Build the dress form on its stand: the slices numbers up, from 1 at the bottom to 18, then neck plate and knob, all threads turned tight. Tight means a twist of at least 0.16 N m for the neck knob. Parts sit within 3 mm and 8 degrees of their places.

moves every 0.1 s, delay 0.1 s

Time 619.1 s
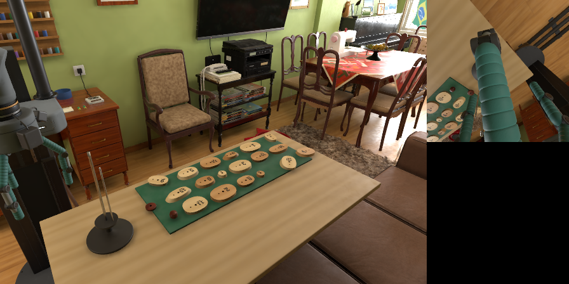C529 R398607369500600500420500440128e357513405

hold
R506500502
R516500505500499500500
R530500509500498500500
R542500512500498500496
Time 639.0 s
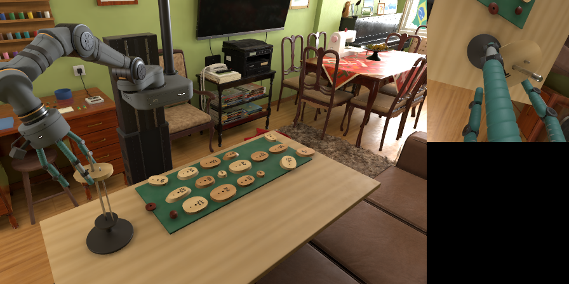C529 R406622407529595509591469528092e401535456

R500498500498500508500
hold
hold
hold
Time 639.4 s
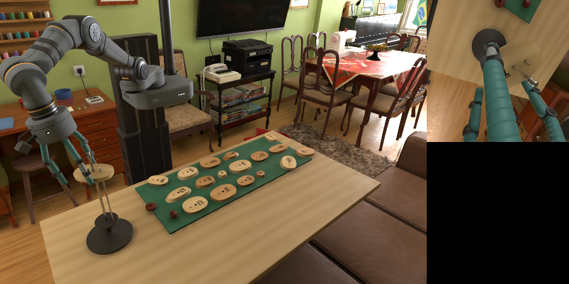C529 R406621407520598506593479528092e404532457

hold
hold
hold
hold
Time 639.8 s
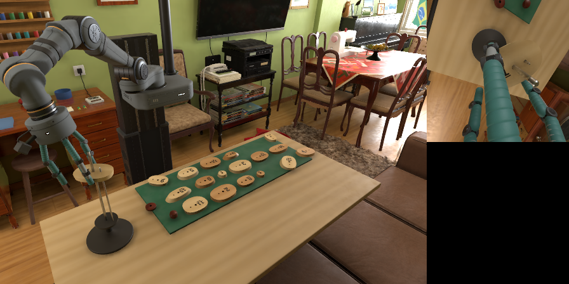C529 R406621407521598506593478529092e404532457

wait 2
R500510500
R500521500500501500500
R500532500
R500539500
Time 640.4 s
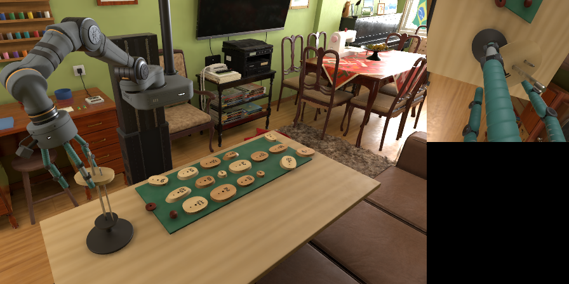C529 R406627407521598506594478528092e404535455

R500542500500501501500
R499542500
R500542500500501501500
R500542500
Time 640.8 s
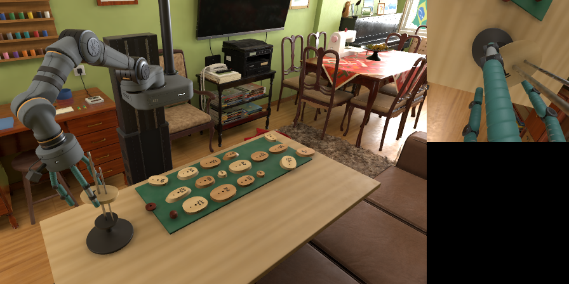C529 R405646407520598507594479527092e404544450

R499539500499501501500
R499533500
R500523500
R500515499500500500514
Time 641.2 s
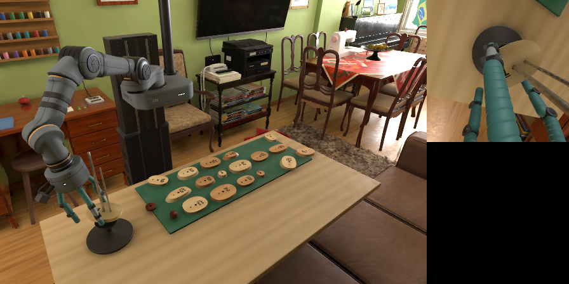C529 R405662407520598507594479526092e403553447

R500508500
R499504500
hold
hold
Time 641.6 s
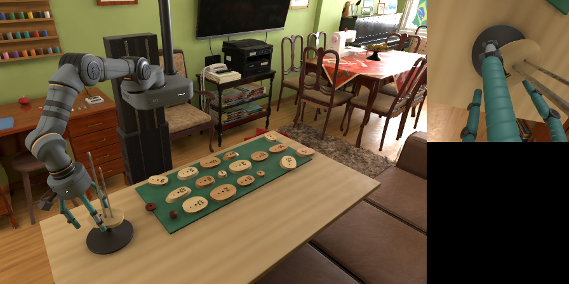C529 R405665407520598507594479526107e403555446

hold
hold
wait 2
R498490499
R492481498
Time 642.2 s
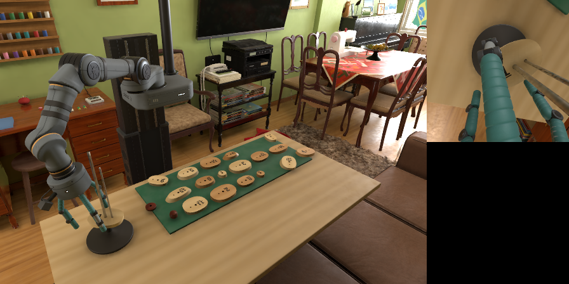C529 R405664407519598507594479526106e403554446

R475479498499499500500
R459483501499495500500
R458489521497482499500
R470495543495468498500
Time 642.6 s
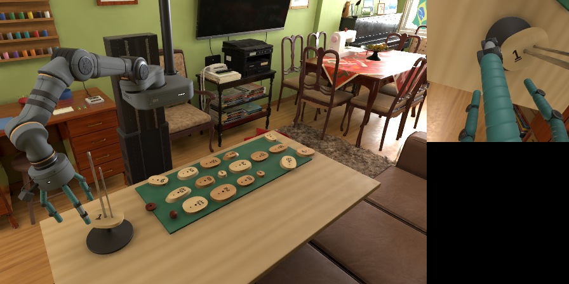C529 R391656409519598507590480538106e394550450

R489498553493461498500e485465522
R508499552493459499500e495466519
R527500546494459499500e510470513
R541500539495459498497e522476507
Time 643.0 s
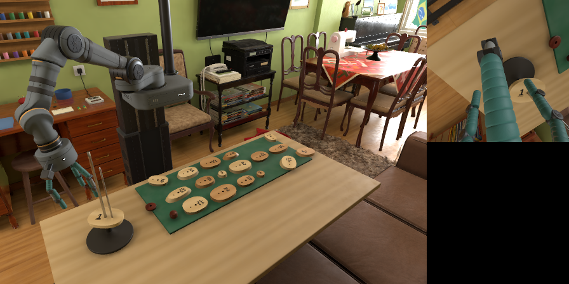C529 R391656431518598506551485585106e391535459

R552500529495458497500
R558500519495459497500
R561501509495459497500
R563502503495459497500
